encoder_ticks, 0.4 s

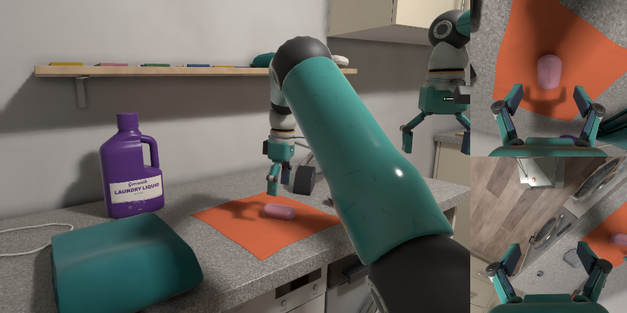R joints -43 37 72 -15 85 46, 434 65 212, 0 0 -100, 0 100 0, 96. L joints 13 33 74 -24 69 69, 547 389 82, 2 5 -100, -96 27 0, 88. Torso joints 542. Camera -257 321 356, 95 22 -22, 22 -98 -2
1560,2466,2872,1882,3015,2571,96,2197,2420,2887,1775,2829,2834,88,542

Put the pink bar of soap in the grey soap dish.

1560,2466,2872,1882,3015,2571,96,2210,2436,2927,1765,2774,2847,77,542
